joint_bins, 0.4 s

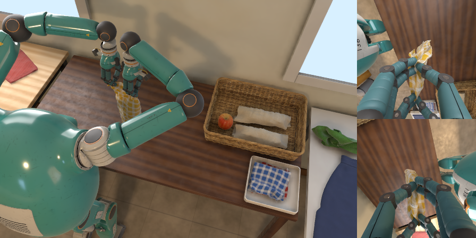R joints 97 78 -55 118 118 -106 -95, 349 -230 1106, -12 0 -99, -95 29 11, 0, tips 0 -8 146, 12 5 147, -12 6 147. L joints 137 20 -95 73 -45 84 56, 380 -126 1105, -11 1 -99, 95 -30 -11, 0, tips 0 8 146, 12 -7 146, -12 -5 147. Torso joints 469. Base. Camera -381 -610 2050, 56 15 -81, 28 -96 2

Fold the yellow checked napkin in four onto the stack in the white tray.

115 147 140 135 132 125 74 0 128 128 128 128 128 128 128 128 128 140 118 126 132 141 120 181 0 128 128 128 128 128 128 128 128 128 128 128 128 128
